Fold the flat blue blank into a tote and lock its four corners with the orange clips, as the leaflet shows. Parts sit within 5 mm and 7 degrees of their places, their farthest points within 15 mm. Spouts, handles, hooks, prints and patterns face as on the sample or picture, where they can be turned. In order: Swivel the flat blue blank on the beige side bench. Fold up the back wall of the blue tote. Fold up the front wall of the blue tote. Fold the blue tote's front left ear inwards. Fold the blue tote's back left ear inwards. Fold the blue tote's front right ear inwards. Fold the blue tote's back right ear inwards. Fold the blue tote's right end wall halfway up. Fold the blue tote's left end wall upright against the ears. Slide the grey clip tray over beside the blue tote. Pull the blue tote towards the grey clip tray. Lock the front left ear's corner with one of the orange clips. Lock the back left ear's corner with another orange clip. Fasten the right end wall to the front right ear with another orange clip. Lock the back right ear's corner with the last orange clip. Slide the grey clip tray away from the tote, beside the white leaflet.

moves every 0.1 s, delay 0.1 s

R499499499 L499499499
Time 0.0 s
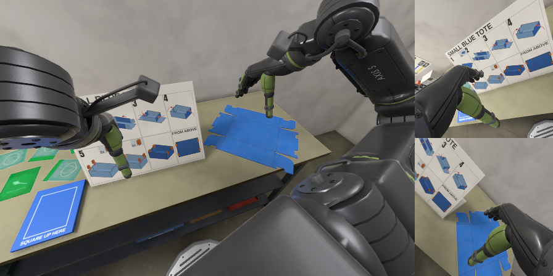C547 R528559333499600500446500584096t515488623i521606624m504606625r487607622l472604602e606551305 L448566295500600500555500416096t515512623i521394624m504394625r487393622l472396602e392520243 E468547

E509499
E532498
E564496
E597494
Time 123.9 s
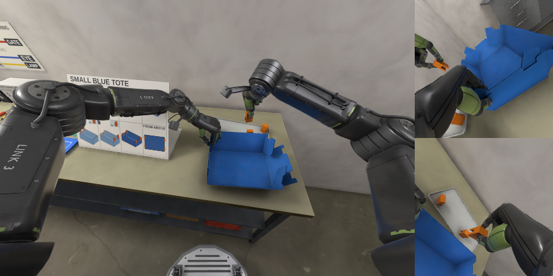C546 R538589363523597504489498599003t515533624i516559625m506544563r490541557l479541552e594559298 L502612347517599497402517513000t516470624i520455624m504455624r488455621l473452609e422543305 E500546

R488499473500481499500
R488500473500481499500r500502499
R488499473500482500500
R488499473500482500500
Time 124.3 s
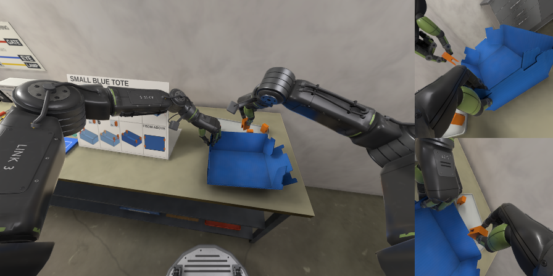C546 R533589352522597511462498593004t515533624i516559625m507545563r490542556l478541551e601560294 L502612347517599497402517513000t516470624i520455624m504455624r488455621l473452609e422543305 E500546

R488499473500482500500
R489499473500482499500
R489499473501481499500
R488499474501481500500
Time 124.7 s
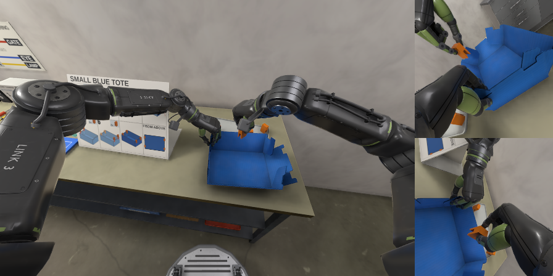C546 R529589340519597517438498579004t515533624i516559625m507545563r490543556l478541551e605561290 L502612347517599497402517513000t516470624i520455624m504455624r488455621l473452609e422543305 E500546

R488499474500482500500
R488499473500482499500e505498495
R489499473500481499500e507498494
R489499473500481499500e506500495
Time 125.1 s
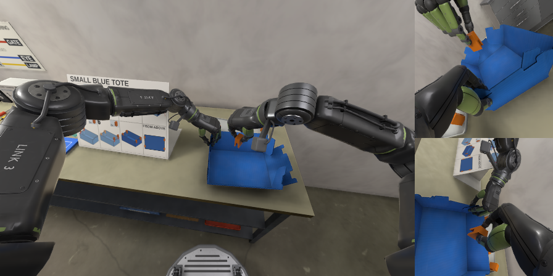C546 R523589329514596523419498558004t515533624i516559625m507545563r490543556l478541551e608561287 L502612347517599497402517513000t516470624i520455624m504455624r488455621l473452609e422543305 E500546

R488500473500482499500e504500497
R488499474500482500500e501500498
R488500474500482500500
R487500475500482499500
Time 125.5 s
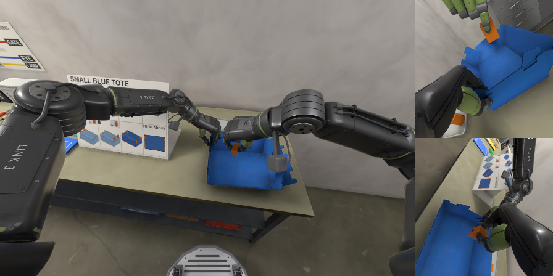C546 R519589318508596526406499533004t515533624i516559625m507545563r490543556l478541551e610561285 L502612347517599497402517513000t516470624i520455624m504455624r488455621l473452609e422543305 E500546

R484501477501483499500
R480502479503486499500
R475505482507492499500
R471507485511497499500
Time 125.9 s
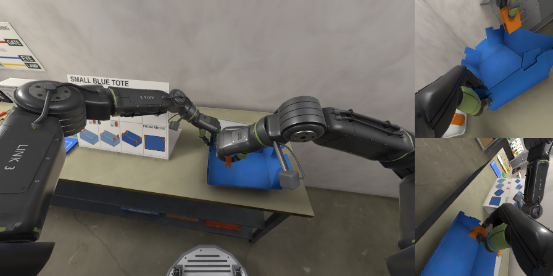C546 R512590308502596529400500509004t515533624i516559625m507545563r490543556l478541551e607562288 L502612347517599497402517513000t516470624i520455624m504455624r488455621l473452609e422543305 E500546

R468509488513500499500
R469508490512500499500
R480504494507500499500
R493501497
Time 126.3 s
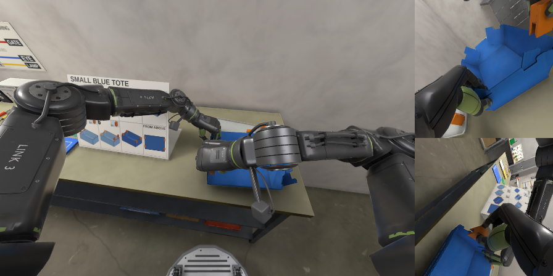C546 R499594304503589546400500507004t515533624i516559625m507545563r490543556l478541551e594565298 L502612347517599497402517513000t516470624i520455624m504455624r488455621l473452609e422543305 E500546

hold
R501499499
hold
R500499499501500500500
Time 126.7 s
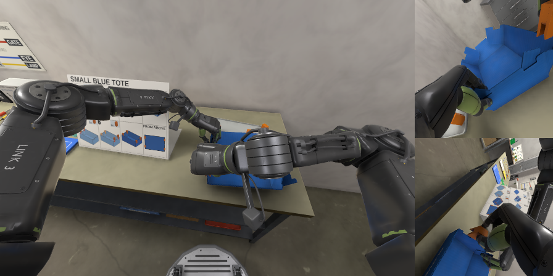C546 R497594303503588547400500507004t515533624i516559625m507545563r490543556l478541551e592565299 L502612347517599498402517513000t516470624i520455624m504455624r488455621l473452609e422543305 E500546

R500502499500501502500
R500507499498501506500
R500510500498501506500
R501511502
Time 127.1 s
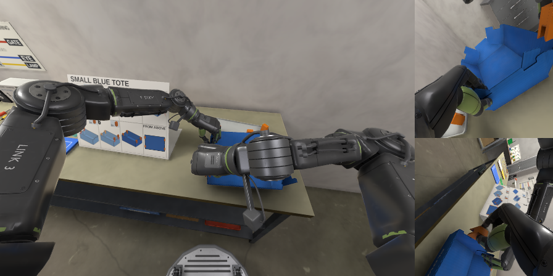C546 R497596303500589546400496508004t515533624i516559625m507545563r490543556l478541551e594567297 L502612347517599498402517513000t516470624i520455624m504455624r488455621l473452609e422543305 E500546

R500512503
R499512503
R500511503498500501500t506532485
R500510505495501501500 Lt503473490m501507496r500502498
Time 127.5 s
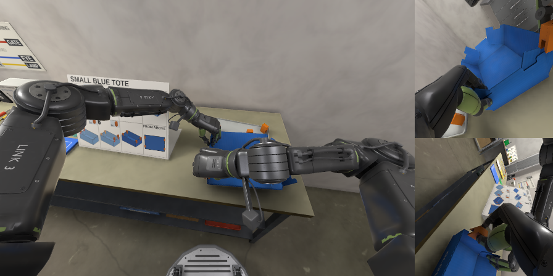C546 R497601305498589546401494508004t515533624i516559625m507545563r490543556l478541551e595572295 L502612347517599497402517513000t516470624i520455624m504455624r488455621l473452609e422543305 E500546

R500506507493500501500
R500502508490500501500
R501499509490500501500
R501498511491500501500
